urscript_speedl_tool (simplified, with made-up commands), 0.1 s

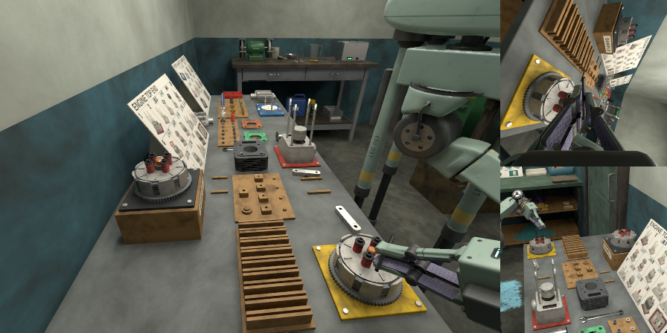R 213 296 242, -51 47 72, -35 -88 32, 4. Base. Camera 431, 0 51 86, 100 -1 0

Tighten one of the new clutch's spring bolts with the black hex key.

speedl(in_tool([0.002, -0.017, 0.009, 0.01, 0.02, 0.04]), a=5)
rq_move(255)
set_base([0.000, 0.000, 0.00])
